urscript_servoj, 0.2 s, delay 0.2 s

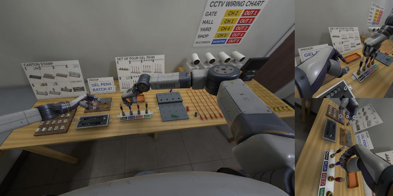R joints 85 20 -103 90 81 -38 7, 541 61 137, 0 0 -100, 40 92 0, 0, tips 11 40 124, 24 55 126, 6 54 124, -11 43 56, -22 42 51. L joints 94 71 -127 100 21 23 99, 533 249 175, 3 -73 -68, -92 24 -30, 10, tips 15 -29 124, 15 -64 125, 7 -44 74, -10 -40 66, -21 -39 60. Torso joints 726. Base. Head -7 49. Camera 127 -9 655, 66 -8 -75, -12 -99 0
servoj([1.4907, 0.3576, -1.8057, 1.5762, 1.4199, -0.6670, 0.1170]) # right
rq_move(255) # right
set_thumb([0.011, 0.040, 0.124]) # right
set_index([0.024, 0.055, 0.126]) # right
set_middle([0.006, 0.054, 0.124]) # right
set_ring([-0.011, 0.043, 0.056]) # right
set_little([-0.022, 0.042, 0.051]) # right
servoj([1.6364, 1.2405, -2.2184, 1.7409, 0.3701, 0.3982, 1.7352]) # left
rq_move(228) # left
set_thumb([0.015, -0.029, 0.124]) # left
set_index([0.015, -0.064, 0.125]) # left
set_middle([0.007, -0.044, 0.074]) # left
set_ring([-0.010, -0.040, 0.066]) # left
set_little([-0.021, -0.039, 0.060]) # left
set_torso([0.726])
set_base([0.000, 0.000, 0.0000])
set_head([-0.1196, 0.8492])

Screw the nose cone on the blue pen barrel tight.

servoj([1.3891, 0.3187, -1.7013, 1.7126, 0.8033, -1.0470, 1.0904]) # right
set_thumb([0.019, 0.057, 0.117]) # right
set_index([0.021, 0.045, 0.122]) # right
set_middle([0.006, 0.047, 0.121]) # right
set_little([-0.022, 0.042, 0.050]) # right
servoj([1.6246, 1.2376, -2.2122, 1.7349, 0.3768, 0.4011, 1.7257]) # left
set_middle([0.006, -0.044, 0.073]) # left
set_torso([0.729])
set_base([0.000, 0.000, -0.0002])
